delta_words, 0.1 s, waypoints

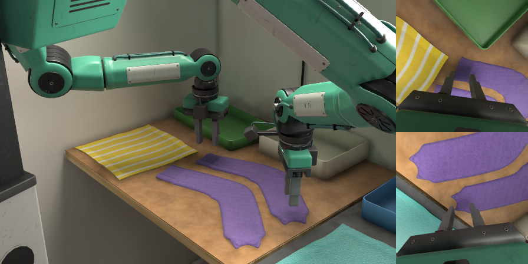R 190 579 961, 0 100 1, -4 -1 100, 36. L 13 579 1248, 2 100 0, 91 -2 -40, 35. Base. Camera 639, -1 41 91, 100 2 0

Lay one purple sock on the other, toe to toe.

R down 1 near 7 tipnear 1 ccw 2 L left 1 down 2 near 1 cw 5 tipleft 1 B500500500
